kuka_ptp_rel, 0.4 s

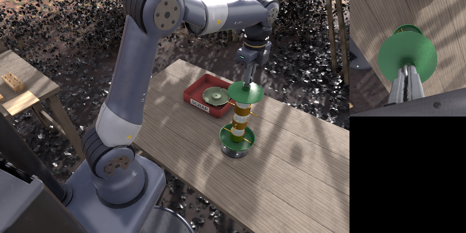R joints 31 35 67 0 79 84, 494 -261 384, 0 0 -100, 91 -42 0, 5. Torso joints 552. Base. Camera -187 -341 881, 61 34 -71, 43 -90 -6

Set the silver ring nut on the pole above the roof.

PTP_REL {A1 -0.14, A2 -0.01, A3 0.04, A4 -0.27, A5 -0.19, A6 50.77}
GRIP(0.0)
